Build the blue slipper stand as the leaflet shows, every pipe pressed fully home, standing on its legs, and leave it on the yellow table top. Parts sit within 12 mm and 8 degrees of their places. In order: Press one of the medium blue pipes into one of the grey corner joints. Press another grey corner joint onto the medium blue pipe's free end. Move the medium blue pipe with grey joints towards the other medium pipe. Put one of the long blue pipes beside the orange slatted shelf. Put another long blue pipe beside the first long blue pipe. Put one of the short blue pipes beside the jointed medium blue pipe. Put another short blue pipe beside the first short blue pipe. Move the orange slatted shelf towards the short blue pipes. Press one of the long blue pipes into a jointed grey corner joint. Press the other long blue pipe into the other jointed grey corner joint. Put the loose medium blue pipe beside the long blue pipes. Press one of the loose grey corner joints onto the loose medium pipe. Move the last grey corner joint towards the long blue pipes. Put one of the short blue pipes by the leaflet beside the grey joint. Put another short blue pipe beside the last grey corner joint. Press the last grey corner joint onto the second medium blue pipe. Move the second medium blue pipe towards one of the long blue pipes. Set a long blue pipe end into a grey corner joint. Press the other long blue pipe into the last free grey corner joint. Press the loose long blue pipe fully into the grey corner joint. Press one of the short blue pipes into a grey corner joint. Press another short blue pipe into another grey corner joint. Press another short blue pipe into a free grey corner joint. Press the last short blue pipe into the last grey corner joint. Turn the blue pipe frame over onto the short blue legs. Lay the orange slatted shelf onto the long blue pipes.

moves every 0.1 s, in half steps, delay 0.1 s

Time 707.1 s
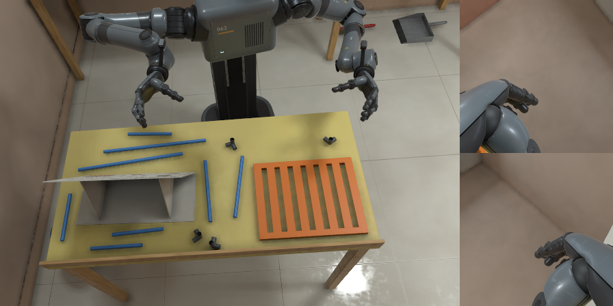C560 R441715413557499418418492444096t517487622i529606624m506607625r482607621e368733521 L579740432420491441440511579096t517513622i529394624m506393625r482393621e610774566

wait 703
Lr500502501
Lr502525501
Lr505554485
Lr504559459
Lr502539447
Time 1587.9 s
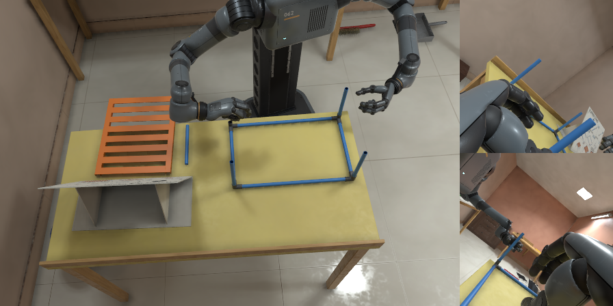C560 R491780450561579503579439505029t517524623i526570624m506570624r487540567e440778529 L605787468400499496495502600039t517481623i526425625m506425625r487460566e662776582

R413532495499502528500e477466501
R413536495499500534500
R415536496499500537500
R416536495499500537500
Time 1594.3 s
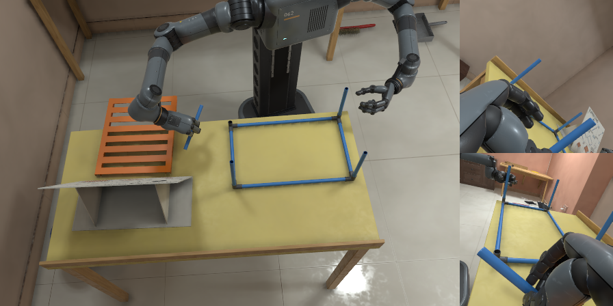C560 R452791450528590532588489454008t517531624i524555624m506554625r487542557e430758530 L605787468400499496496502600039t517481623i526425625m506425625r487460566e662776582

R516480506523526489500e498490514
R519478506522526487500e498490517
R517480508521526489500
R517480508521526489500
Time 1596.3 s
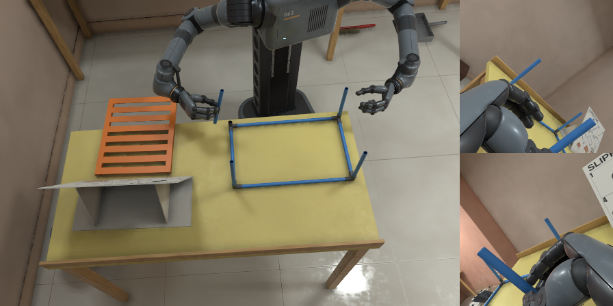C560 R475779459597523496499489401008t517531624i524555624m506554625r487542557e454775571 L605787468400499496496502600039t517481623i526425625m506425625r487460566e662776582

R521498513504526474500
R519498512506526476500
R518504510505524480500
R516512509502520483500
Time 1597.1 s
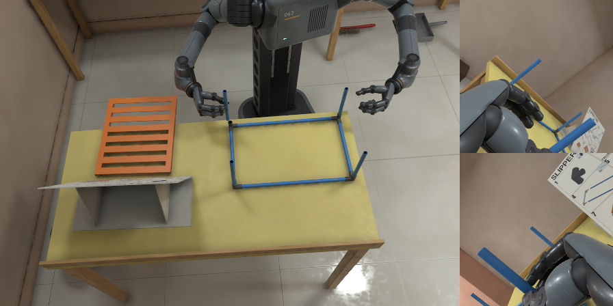C560 R480782462596501472472496404008t518531624i524555625m506554624r486543556e470776583 L605787468400499495495502600039t517481623i526425625m506425625r487460566e662776582

Re500502497
hold
hold
R503502503499500499500
R506504505
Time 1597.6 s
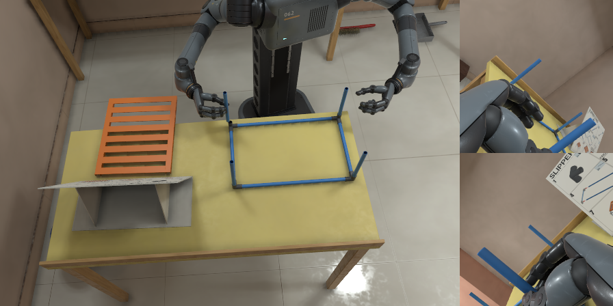C560 R481783462596501472472496404008t518531624i524555625m506554624r486543556e471776583 L605787468400499495495502600039t517481623i526425625m506425625r487460566e662776582

R509506508496500499500
R509508508494500500500
R506508505
hold
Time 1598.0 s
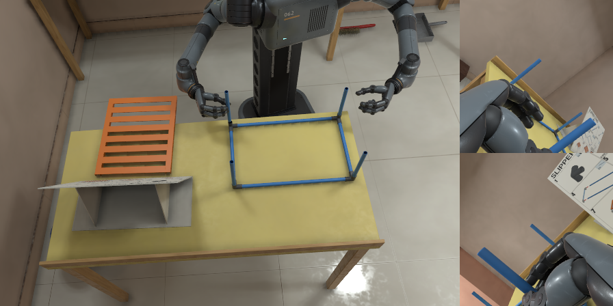C560 R482785463596500472472493404008t518531624i524555625m506554624r486543556e474777584 L605787468400499495495502600039t517481623i526425625m506425625r487460566e662776582

R500502500t500511497i499492497
hold
hold
R503500497504500504500
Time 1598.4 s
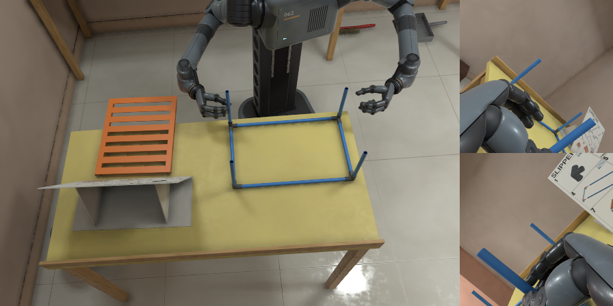C560 R482785464596500472472493404007t517530624i524555625m506554624r486543556e474777584 L605787468400499495495502600039t517481623i526425625m506425625r487460566e662776582

R505502494509500508500
R508502491513500512500
R511502491516500515500
R511502491515500513500
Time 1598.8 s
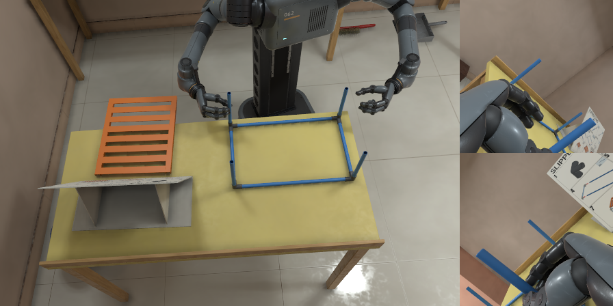C560 R484786462596509472472499404008t517530624i524554625m506554624r486543556e468772585 L605787468400499495495502600039t517481623i526425625m506425625r487460566e662776582

R507502493510500509500
R504504496
R501504499501500501500
R500504500
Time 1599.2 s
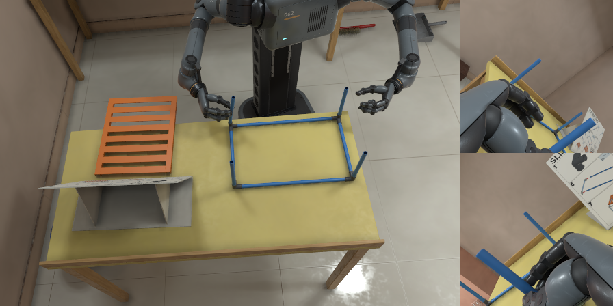C560 R485787461595516473473503404007t517530624i524554625m506554624r486543556e464769585 L605787468400499495495502600039t517481623i526425625m506425625r487460566e662776582

R500504500
R501504499
R500504497
R500504497
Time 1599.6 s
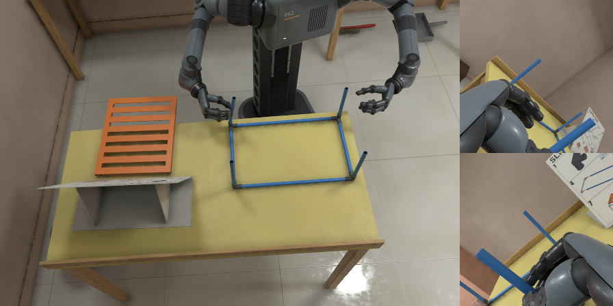C560 R485787461595516473473503404007t517530624i524554625m506554624r486543556e464769584 L605787468400499495495502600039t517481624i526425625m506425625r487460566e662776582

R497506500497500497500
R493508507490500491500
R488508513485502487500
R491508510490502491500
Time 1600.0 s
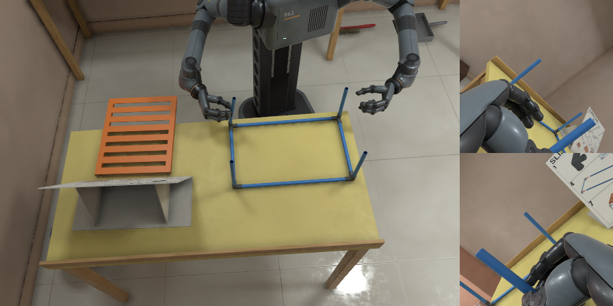C560 R485787461596510473472500404007t518530624i524554625m506554624r486543556e470774584 L605787468400499495495502600039t517481623i526425625m506425625r487460566e662776582

hold
hold
hold
R499502499t499510497i500494497m500496498
R499498501t498509498
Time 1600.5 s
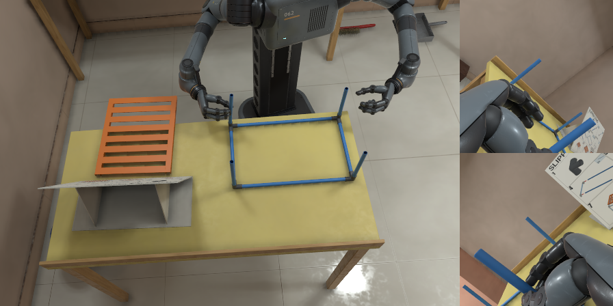C560 R484788462596506472472498404007t518530624i524554624m506554624r486543556e471775584 L605787468400499496495502600039t517481623i526425625m506425625r487460566e662776582

R497498500506500500500t498508498i500495498m500497499e486486504
R496500499510500498500
Ri500496499
R500502500503500500500t500508498
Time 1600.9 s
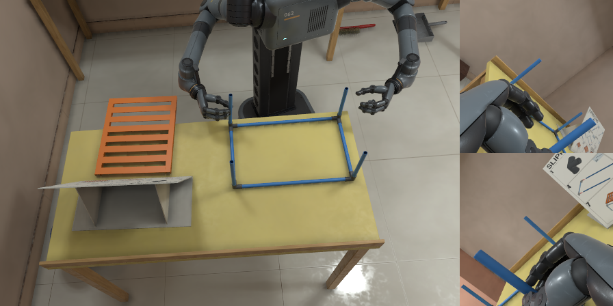C560 R483787462596507472472502404008t517530624i524554624m506554624r486543556e468772585 L605787468400499495495502600039t517481623i526425625m506425625r487460566e662776582

R501504499t500507498r500500501
hold
R500504497i500497498
R501504499
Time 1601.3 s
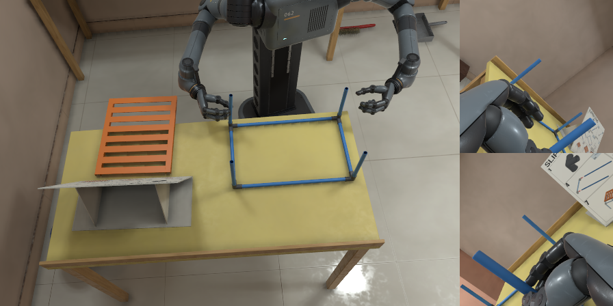C560 R484788462596507472472503404008t517530624i524554624m506554625r486543557e468772585 L605787468400499495495502600039t517481623i526425625m506425625r487460566e662776582

R501504499
R500506500497500497500
R497508503494500495500
R495508506493500493500
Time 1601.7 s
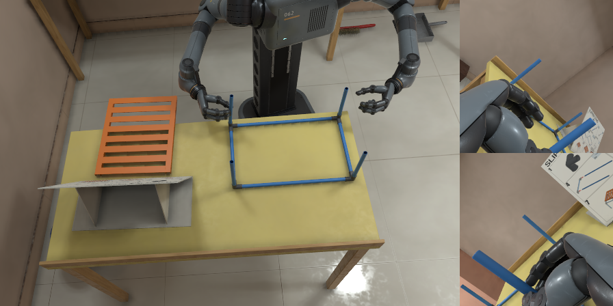C560 R484788462596505472472502404004t517532623i524553623m506553624r486543557e470774584 L605787468400499495495502600039t517481623i526425625m506425625r487460566e662776582

Rt500504499i500501501r500499501
R499500501i500501501
Rt500500501i500501502m500500501r500497510
Rt500500501i500499501
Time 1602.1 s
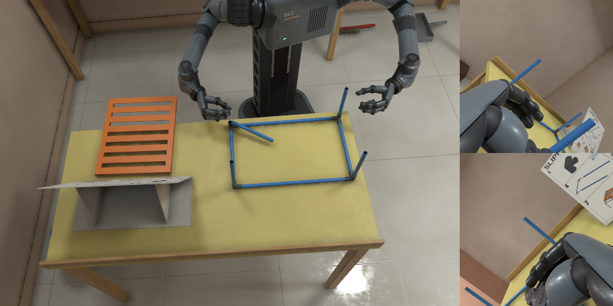C560 R483789463596502472472500404000t517538622i524553623m506551623r487542558e471775584 L605787468400499495495502600039t517481623i526425625m506425625r487460566e662776582

Rt500500502m500500501r500499507
Rt500502501
Rt500503500
Rt500501500i500504500m500505500
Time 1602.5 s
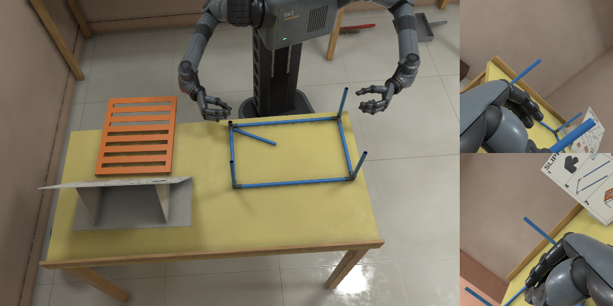C560 R483789463596502472472500404000t517538624i524552624m506551624r487540567e471775584 L605787468400499495495502600039t517481624i526425625m506425625r487460566e662776582

R507502495499496501500t500494500i501508500m500510500
R518504489500492503500t500488500i501514500m500515500
R533506481500488506500t500486500i501515500m500514500
R545506473499482510500
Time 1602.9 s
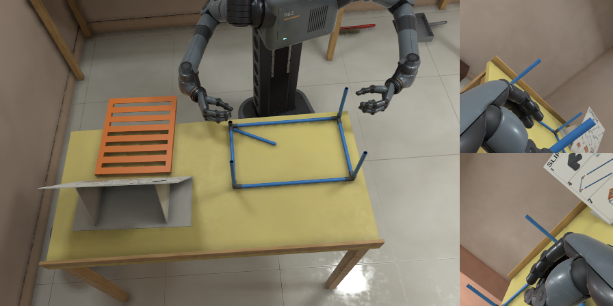C560 R486789461597504476476499403015t517531624i525562624m506563624r487540567e468776581 L605787468400499495495502600039t517481623i526425625m506425625r487460566e662776582

R547506472495476512500t500495500
R540508474489472512500
R526508480482472511500
R513504488479472508500
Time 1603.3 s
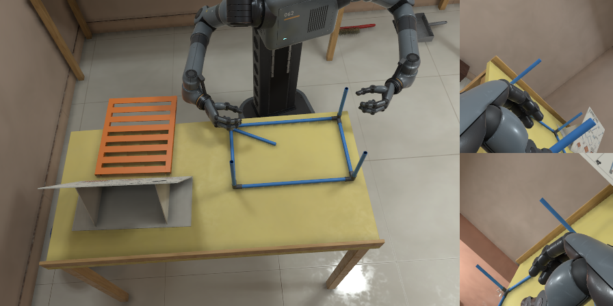C560 R495791457599511494495492400029t517524624i526570624m506569624r487540567e461782571 L605787468400499495495502600039t517481623i526425625m506425625r487460566e662776582

R507502493476472508500
R505504494476474508500
R505504494476474508500
R505504494476472508500e481514446
